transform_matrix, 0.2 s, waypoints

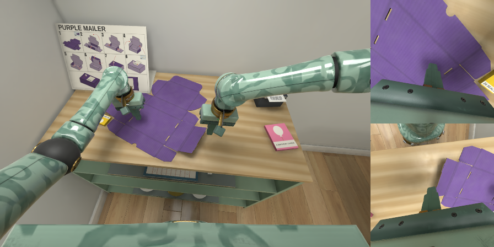R 437 -90 905, 1 15 -99, 0 99 15, 0. L 554 208 837, -2 -14 -99, -1 99 -14, 0. Base. Head 0 55. Camera 126 0 1399, 57 0 -82, 0 -100 0
right matrix: -1.000 -0.003 0.011 0.437 -0.001 0.989 0.147 -0.090 -0.012 0.147 -0.989 0.905; gripper: 0.000
left matrix: -1.000 -0.006 -0.019 0.554 -0.003 0.991 -0.137 0.208 0.020 -0.137 -0.990 0.837; gripper: 0.000
base: 0.000 0.000 0.000
head: 0.002 0.961

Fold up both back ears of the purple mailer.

right matrix: -1.000 -0.004 0.005 0.443 -0.003 0.989 0.146 -0.079 -0.006 0.146 -0.989 0.937
left matrix: -1.000 -0.004 -0.005 0.581 -0.003 0.991 -0.137 0.206 0.006 -0.137 -0.990 0.820
